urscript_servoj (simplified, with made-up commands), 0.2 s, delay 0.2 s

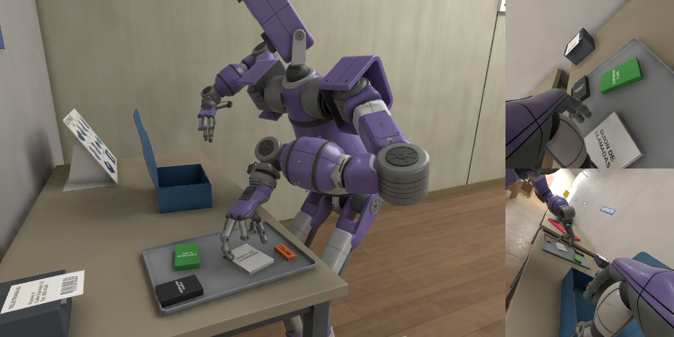R joints 83 142 -91 125 -7 57 65, 197 -382 972, 22 26 -94, 60 72 35, 34, tips 15 22 124, 23 71 125, 6 71 125, -10 40 66. L joints 83 56 -76 135 24 -96 75, 436 194 842, 0 21 -98, -100 -9 -2, 92, tips 15 7 124, 24 -100 125, 6 -100 125, -10 -40 66. Torso joints 386. Base. Camera 832 754 1230, -57 -77 -29, -80 60 -1
right: servoj([1.4451, 2.4800, -1.5929, 2.1890, -0.1308, 0.9960, 1.1399])
right: rq_move(165)
right: set_thumb([0.015, 0.022, 0.124])
right: set_index([0.023, 0.071, 0.125])
right: set_middle([0.006, 0.071, 0.125])
right: set_ring([-0.010, 0.040, 0.066])
left: servoj([1.4435, 0.9693, -1.3205, 2.3643, 0.4223, -1.6791, 1.3033])
left: rq_move(12)
left: set_thumb([0.015, 0.007, 0.124])
left: set_index([0.024, -0.100, 0.125])
left: set_middle([0.006, -0.100, 0.125])
left: set_ring([-0.010, -0.040, 0.066])
set_torso([0.386])
set_base([0.000, 0.000, 0.0000])

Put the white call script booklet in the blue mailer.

right: set_middle([0.006, 0.070, 0.125])
left: servoj([1.3975, 0.9593, -1.3469, 2.3328, 0.3597, -1.6425, 1.3164])
